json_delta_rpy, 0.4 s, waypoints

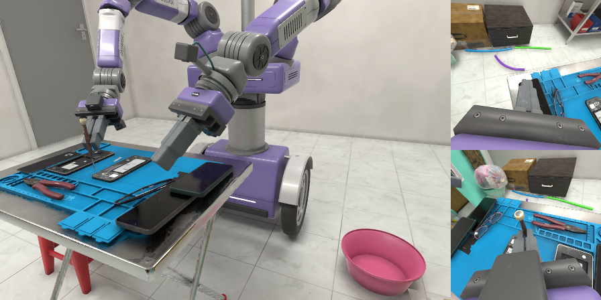R 661 -116 84, 74 41 -54, 49 -87 -1, 7. L 753 169 121, 70 -31 -64, -40 -92 0, 0. Camera 1045 421 272, -84 -42 -35, -44 90 -4

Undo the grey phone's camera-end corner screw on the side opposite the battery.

{"right": {"position": {"x": -0.3, "y": 4.8, "z": -0.8}, "rotation": {"roll": -0.2, "pitch": 0.0, "yaw": -22.7}, "grip": 0.00}, "left": {"position": {"x": 0.5, "y": -0.4, "z": 0.3}, "rotation": {"roll": -0.2, "pitch": -0.5, "yaw": 0.1}}}
